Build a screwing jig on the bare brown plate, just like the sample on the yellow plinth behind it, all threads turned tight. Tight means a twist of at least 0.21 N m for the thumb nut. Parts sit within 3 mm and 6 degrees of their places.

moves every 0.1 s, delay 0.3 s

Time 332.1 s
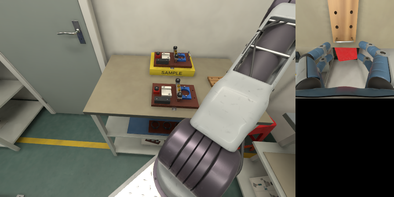C547 R649613406500600500502500600071t518457647i518543647m482543647r482457646e587522341

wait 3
R500500500500499500500
hold
hold
R500506500
R500512499
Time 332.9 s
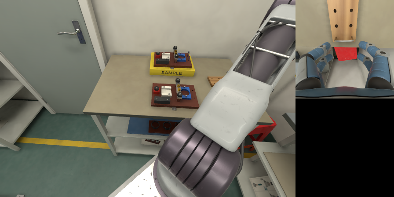C547 R649613407500600500502500600071t518457647i518543647m482543647r482457646e587523341

R500518498
R500519498
R501519499
R500516499
R500511500
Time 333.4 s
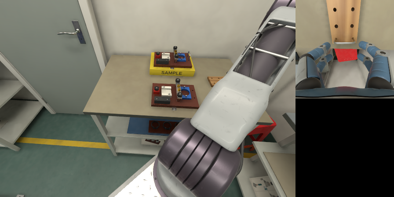C547 R649619406500600500502500600071t518457647i518543647m482543647r482457646e588525342

R500507500
hold
hold
hold
Rt500502500i500498500m500498500r500502500
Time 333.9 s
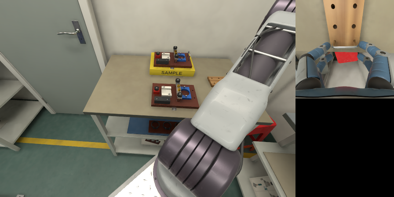C547 R650624406500600500502500600071t518457647i518543647m482543647r482457646e588527342

Rt500505500i500495500m500495500r500505500
hold
Rt500505500i500495500m500495500r500505500
Rt501500500i500499500m500495500r500505500
Rt500503500i500496500
Rt500506499i500490499m500492499r500508499
Rt500509498i500487498m500490498r500510498
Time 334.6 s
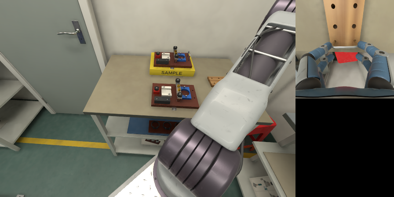C547 R650624406500600500502500600063t518461647i518540647m482537647r482463646e588527342

Rt500509499r500508499
R500497500t500511499i500485498m500492499r500508499
R500493500i500485498
R500487500m500497500r500503500
R498483499t500508499i500488499m500502501r500498501
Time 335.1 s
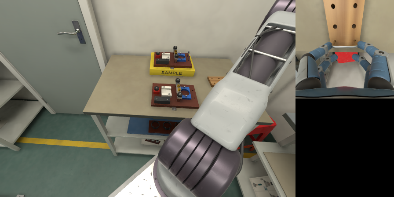C547 R650624406500600500502500600061t518462646i518539646m482526645r482474645e588527342

R489481496t500507499i500490499m500505501r500495501
R477483492t500505499i500492499m500507501r500493501
R462487487500501500500t500504500i500493500m500506501r500494501
R451490482
R444492480500501500500t500508499i500488498m500497499r500503499
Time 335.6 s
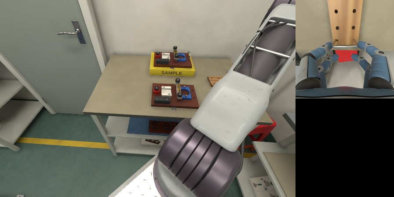C547 R645616404500600500502500600061t518462647i518539647m482527646r482473646e585519340

R444495480500501500500t500511498i500485497m500493498r500507498
R444497480
R445498480499501501500i500486498
R444499480t500509499i500487499m500500501r500500501
R444500480500501501500t500507499i500490499m500504501r500496501
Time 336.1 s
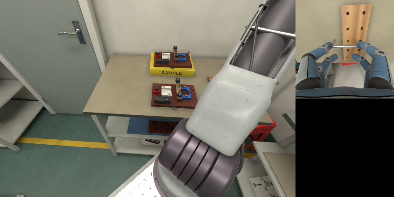C547 R619613395501600501503499600060t518462647i518539646m482525645r482475645e569498333

R444501479500501500500t500505499i500492499m500506501r500494501
R444502480500502500500t500504500i501493500m500506501r500494501
R444504480
R446505480t500508499i501488499m500498500r500503500
R453506483499501501500t500511499i501485498m500493499r500507499
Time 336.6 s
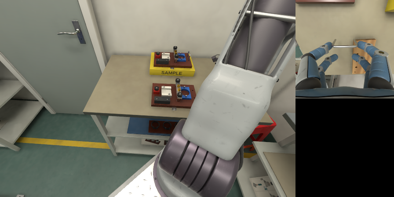C547 R591613385501600500505500600061t518462647i518539647m482529646r482471646e554486325

R463507487t500511498i501484497
R475507491
R484507494t500508499i501488498m500501500r500499500
R492505497t500507499i501490499m500504501r500496501
R497504499t500506499i501492499m500506501r500494501
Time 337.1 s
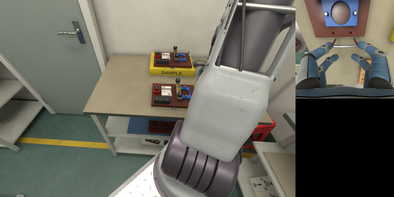C547 R570616377501600500507500600060t518463647i518539647m482524645r482476645e544481322

Rt500505500i501493500m500506501r500494501
Rt500504499i501494499
R500500500t500506499i501491499m500501500r500500499
Rt500509499i501486498m500495499r500505499
Rt500511498i501484497m500492498r500508498
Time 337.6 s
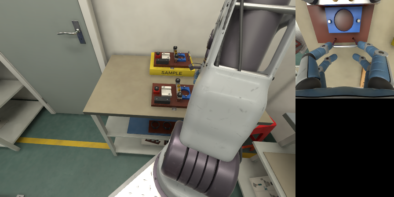C547 R568618376500600500507500600061t518462647i518540647m482531646r482469646e544481322

Ri501483498
Rt500510499i501486498m500497500r500503500
Rt500507499i501489499m500503501r500497501
Rt500506499i501491499m500505501r500495501
Rt500505499i501492499m500506501r500494501
Ri501493500m500505501r500495501
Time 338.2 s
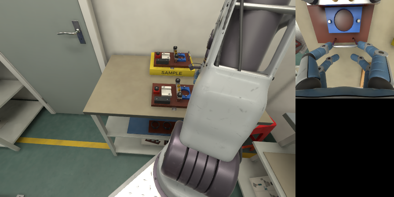C547 R568618376500600500507500600060t518463647i518539647m482524645r482476645e544481322

R500501500i501492499m500503500
R501504500500500501500t500509499i501488498m500497499r500503499
R501506499t500511498i501484497m500492498r500507498
R501506499t500511499i501484498r500508499
R500506499t500510499i501485498m500496500r500504500
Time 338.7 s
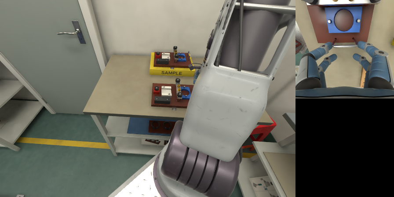C547 R568619376500600500507500600061t518462646i518539647m482530646r482470646e544481323

R500506500t500508499i501488499m500502501r500498501
R500506500t500506499i501490499m500505501r500495501
R500506500t500505499i501492499m500506501r500494501
R500506500i501493500m500506501r500494501
Rt500505500i501493500
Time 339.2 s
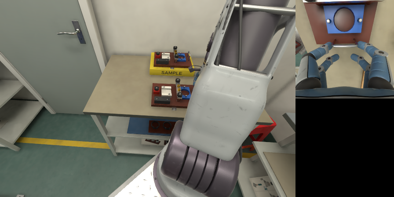C547 R568622376499600500507500600060t518463647i518539647m482525645r482475646e545483325

Rt500507500i501490499m500499500r500501500
Rt500509499i501485498m500494499r500506499
Rt500510498i501484497m500493498r500507498
Rt500508499i501488498m500496499r500504499
Rt500503499i500495499m500501500r500499500
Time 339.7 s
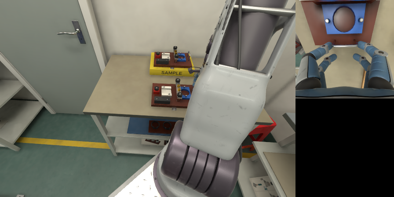C547 R568623376499600500507500600060t518463647i518539647m482529646r482472646e546483326

R500501500t500499500i500501500m500505501r500495501
Ri500501500m500505501r500495501
Rt500499500i500501500m500504501r500496501
Rt500499500i500501500m500503500r500497500
Rt500498500i500503500m500504500r500496500
R500499500t500495500i500506500m500508500r500492500
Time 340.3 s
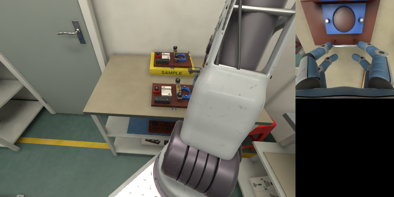C547 R568623376499600500507500600063t518461647i518540647m482529646r482471646e546483326

R500497500t500492500i500509500m500514501r500486501
R500492500t500490500i500510500m500516501r500484501
R500488500t500489500i500511500m500515500r500485500
R500483500t500489500i500511500m500513500r500487500
R500479500t500491500i500510500m500511500r500489500
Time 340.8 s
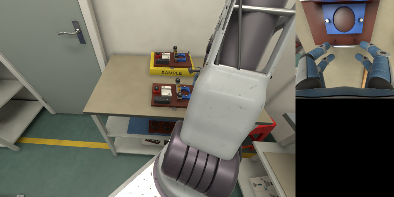C547 R568622376499600500507500600080t518453647i518549647m482543647r482457647e545483325

R494475500t500496500i500505500
R487473500i500501500
R476469500i500498500
R467464500
R460462500i500498500
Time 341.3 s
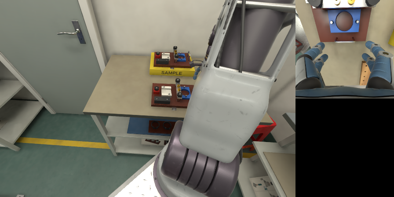C547 R566611376499600500507500600103t518442647i518561647m482558647r482442647e541478318

R458463500
R462468499500499500500
R468475500
R476484500
R483491500
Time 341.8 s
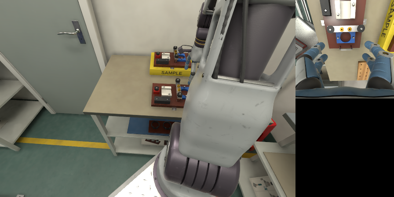C547 R547594376500600500506500600101t518442647i518559647m482558647r482442647e530471304

R490496500
R495500500
R498502500
hold
hold
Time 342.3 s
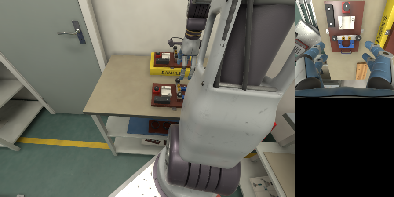C547 R539589376500600500506500600101t518442647i518558647m482558647r482442647e527470301

hold
hold
hold
hold
hold
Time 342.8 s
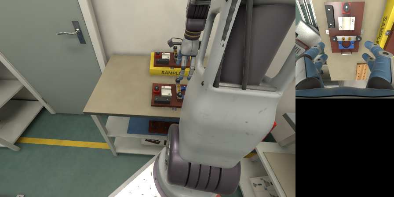C547 R539589376500600500506500600101t518442647i518558647m482558647r482442647e527470301

hold
hold
hold
hold
hold
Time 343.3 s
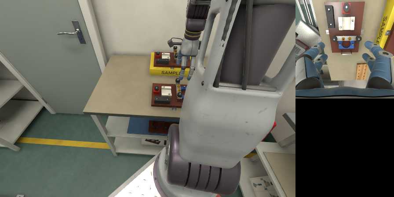C547 R539589376500600500506500600101t518442647i518558647m482558647r482442647e527470301

done
